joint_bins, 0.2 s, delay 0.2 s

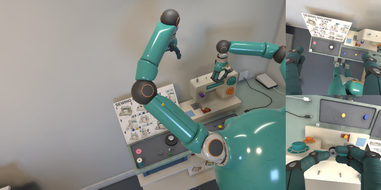R joints 102 52 -66 92 101 -100 -38, 483 -125 303, -1 0 -100, -20 98 0, 11, tips 0 -16 130, 12 12 131, -12 12 131. L joints 150 70 -91 83 -62 110 -36, 423 230 601, 27 6 -96, 14 -99 -2, 126, tips 0 75 145, 12 -74 147, -12 -74 147. Torso joints 472. Base. Camera -361 497 1136, 75 -12 -65, -30 -94 -17

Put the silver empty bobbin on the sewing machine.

134 112 121 79 123 129 85 0 128 128 128 128 128 128 128 128 128 128 128 128 128 128 128 128 255 128 128 128 128 128 128 128 128 128 128 128 128 128
